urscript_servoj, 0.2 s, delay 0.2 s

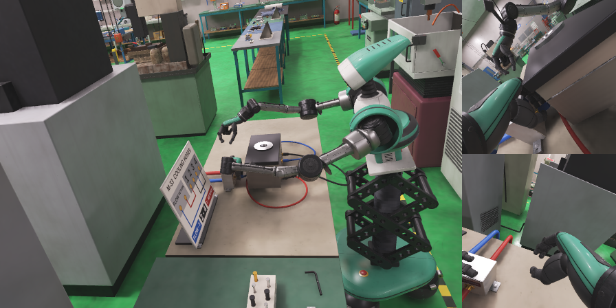R joints 83 9 -51 63 36 -62 48, 740 18 140, 22 34 -92, 97 -1 23, 26, tips 15 26 124, 24 67 125, 6 67 125, -10 40 66, -21 39 60. L joints 76 29 -35 42 101 -90 -81, 643 208 53, 5 -34 -94, -9 93 -35, 10, tips 16 -31 124, 24 -57 126, 5 -56 127, -17 -141 100, -38 -123 85. Torso joints 194. Base. Camera 232 1555 880, 27 -85 -45, -96 -23 -14
servoj([1.4461, 0.1610, -0.8903, 1.1014, 0.6240, -1.0738, 0.8358]) # right
rq_move(186) # right
set_thumb([0.015, 0.026, 0.124]) # right
set_index([0.024, 0.067, 0.125]) # right
set_middle([0.006, 0.067, 0.125]) # right
set_ring([-0.010, 0.040, 0.066]) # right
set_little([-0.021, 0.039, 0.060]) # right
servoj([1.3278, 0.5063, -0.6139, 0.7400, 1.7645, -1.5786, -1.4126]) # left
rq_move(229) # left
set_thumb([0.016, -0.031, 0.124]) # left
set_index([0.024, -0.057, 0.126]) # left
set_middle([0.005, -0.056, 0.127]) # left
set_ring([-0.017, -0.141, 0.100]) # left
set_little([-0.038, -0.123, 0.085]) # left
set_torso([0.194])
set_base([0.000, 0.000, 0.0000])

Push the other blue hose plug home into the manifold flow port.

servoj([1.4493, 0.1546, -0.8916, 1.0899, 0.6240, -1.0707, 0.8333]) # right
set_thumb([0.016, 0.026, 0.124]) # right
set_index([0.025, 0.067, 0.125]) # right
servoj([1.3557, 0.4921, -0.6179, 0.6687, 1.7542, -1.5893, -1.4492]) # left
rq_move(255) # left
set_thumb([0.018, -0.056, 0.114]) # left
set_index([0.021, -0.044, 0.122]) # left
set_middle([0.005, -0.039, 0.118]) # left
set_ring([-0.017, -0.142, 0.099]) # left
set_base([0.000, 0.000, 0.0003])
